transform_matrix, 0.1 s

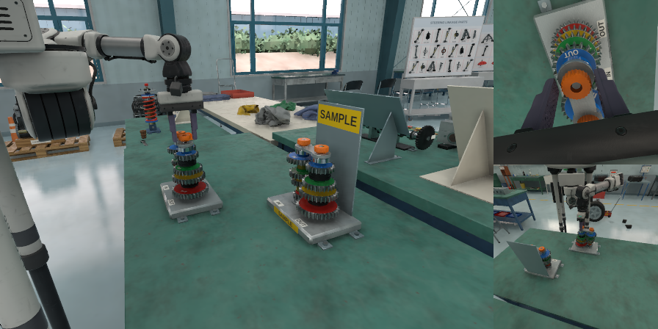R 516 72 206, 0 -1 -100, -96 27 0, 43. Base. Camera 207 -622 389, 56 75 -35, 79 -61 -3
matrix: -0.268 -0.963 -0.001 0.516 -0.963 0.268 -0.007 0.072 0.006 -0.001 -1.000 0.206; gripper: 0.043
base: 0.000 0.000 0.000

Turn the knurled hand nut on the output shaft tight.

matrix: 0.258 -0.966 -0.002 0.516 -0.966 -0.258 -0.005 0.072 0.004 0.003 -1.000 0.206
